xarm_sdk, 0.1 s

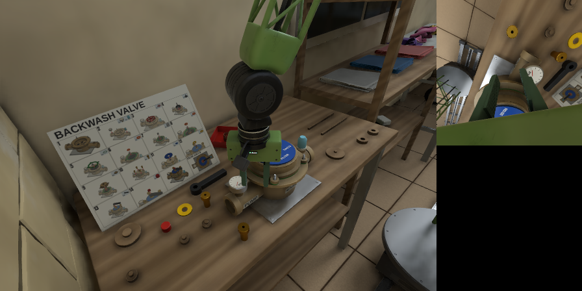R 868 162 124, -1 0 -100, 99 -17 -1, 40. Base. Camera 911 567 529, 7 -82 -57, -99 -1 -11
arm.set_servo_cartesian([868.4, 162.3, 124.0, -179.6, 0.3, 80.4])
arm.set_gripper_position(329)
base.move(0.0, 0.0, 0.0)

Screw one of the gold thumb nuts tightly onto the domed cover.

arm.set_servo_cartesian([894.2, 207.6, 92.0, -179.8, -0.2, 97.9])
base.move(-0.1, 0.1, 0.0)
